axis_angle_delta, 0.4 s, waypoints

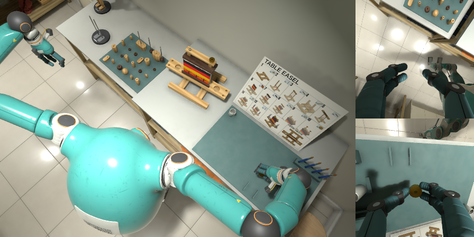R 196 -588 102, 11 22 -97, 35 90 25, 19, tips 0 -19 145, 12 18 146, -12 17 146. L 341 441 302, 0 0 -100, 0 -100 0, 30, tips 0 25 146, 12 -23 147, -12 -23 147. Base. Camera -25 -278 1102, 33 13 -93, 32 -95 -2

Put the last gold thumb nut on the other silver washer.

right position: 8.5 4.5 4.2; rotation: 0.09 -0.36 0.93 43.2; gripper: 0.3; thumb: 0.0 0.5 -0.1; index: 0.0 -0.5 -0.1; middle: 0.0 -0.3 -0.1
left position: -0.1 0.0 0.0; rotation: -0.80 -0.58 0.15 0.6; gripper: 3.0; thumb: 0.0 0.1 0.0; index: 0.0 0.0 0.0; middle: 0.0 0.0 0.0
base: 0.0 0.0 0.0
